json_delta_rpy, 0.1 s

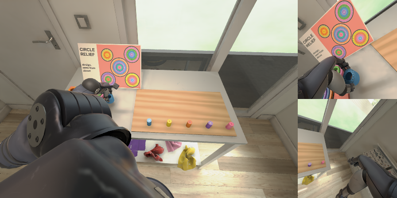R 499 -101 450, 0 0 -100, 100 0 0, 96, tips 15 -12 123, 21 106 124, 4 106 125, -13 107 122, -28 104 102. L 242 590 103, 1 -2 -100, -60 -80 1, 42, tips 15 -17 124, 25 -74 125, 6 -74 125, -10 -42 56, -22 -41 52. Base. Head 49 52. Camera 99 57 711, 40 47 -79, 75 -66 0

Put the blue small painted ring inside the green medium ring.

{"left": {"position": {"x": -4.3, "y": 22.8, "z": 0.1}, "rotation": {"roll": -0.3, "pitch": -0.4, "yaw": 0.6}, "grip": 0.29, "thumb": {"thumb_x": 1.7, "thumb_y": 0.1, "thumb_z": 0.1}, "middle": {"middle_x": 0.1, "middle_y": -0.5, "middle_z": 1.0}, "little": {"little_x": -0.8, "little_y": -1.9, "little_z": -1.9}}}
